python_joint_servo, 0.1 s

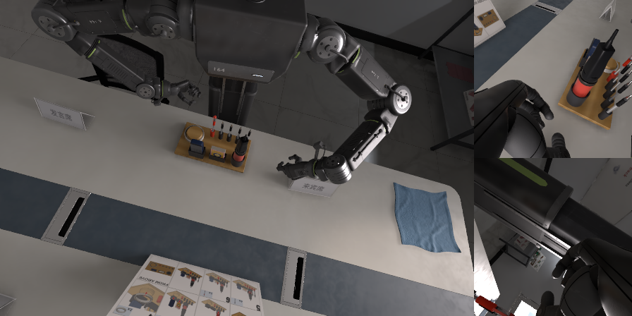R joints -16 82 -73 126 156 -38 115, 56 -141 182, 42 88 -23, -91 42 -2, 11, tips 14 23 91, 15 56 92, 6 36 62, -9 34 55, -18 33 50. L joints 22 68 -46 116 101 -72 -5, 291 215 207, -70 -12 -71, -50 78 36, 11, tips 14 -23 90, 15 -56 91, 5 -36 62, -8 -33 56, -17 -33 50. Torso joints 828. Base. Camera 623 -45 935, -40 10 -91, -7 99 14
right.servo_j([-0.274, 1.438, -1.277, 2.192, 2.721, -0.665, 2.002])
right.gripper.move(0.011)
right.move_thumb(0.014, 0.023, 0.091)
right.move_index(0.015, 0.056, 0.092)
right.move_middle(0.006, 0.036, 0.062)
right.move_ring(-0.009, 0.034, 0.055)
right.move_little(-0.018, 0.033, 0.050)
left.servo_j([0.384, 1.194, -0.801, 2.028, 1.754, -1.251, -0.092])
left.gripper.move(0.011)
left.move_thumb(0.014, -0.023, 0.090)
left.move_index(0.015, -0.056, 0.091)
left.move_middle(0.005, -0.036, 0.062)
left.move_ring(-0.008, -0.033, 0.056)
left.move_little(-0.017, -0.033, 0.050)
torso.move(0.828)
base.move(0.000, 0.000, 0.000)

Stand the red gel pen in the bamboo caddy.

finish()
